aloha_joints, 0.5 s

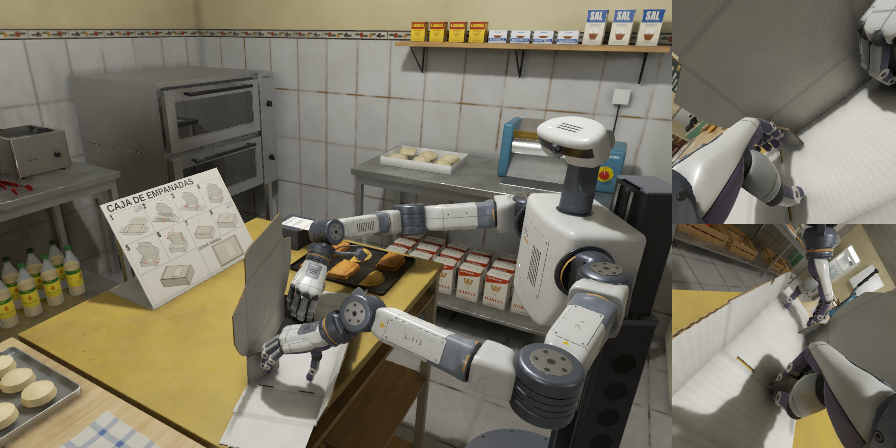R joints 82 8 -72 56 93 -58 -45, 684 76 898, 23 7 -97, 13 99 10, 0, tips 14 34 123, 22 46 124, 4 47 125, -12 47 121, -27 48 109. L joints 86 55 -84 90 60 -47 36, 696 288 916, 25 -4 -97, -95 16 -26, 69, tips 15 -4 124, 21 -88 125, 3 -89 126, -13 -90 121, -28 -91 108. Torso joints 577. Base. Camera 574 1088 1568, 3 -92 -38, -100 -4 1
[1.497, 0.968, -1.471, 1.575, 1.056, -0.816, 0.620, 0.72, 0.015, -0.004, 0.124, 0.021, -0.088, 0.125, 0.003, -0.089, 0.126, -0.013, -0.090, 0.121, -0.028, -0.091, 0.108, 1.427, 0.144, -1.264, 0.978, 1.620, -1.013, -0.784, 0.00, 0.014, 0.034, 0.123, 0.022, 0.046, 0.124, 0.004, 0.047, 0.125, -0.012, 0.047, 0.121, -0.027, 0.048, 0.109, 0.577, 0.000, 0.000, 0.000]

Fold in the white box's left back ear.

[1.499, 0.872, -1.469, 1.484, 1.050, -0.824, 0.618, 0.73, 0.015, -0.004, 0.124, 0.022, -0.088, 0.126, 0.004, -0.089, 0.126, -0.013, -0.090, 0.121, -0.027, -0.091, 0.108, 1.405, 0.135, -1.263, 0.950, 1.628, -1.007, -0.816, 0.00, 0.016, 0.046, 0.120, 0.020, 0.039, 0.121, 0.004, 0.044, 0.123, -0.012, 0.045, 0.121, -0.027, 0.048, 0.109, 0.576, 0.000, 0.000, 0.000]
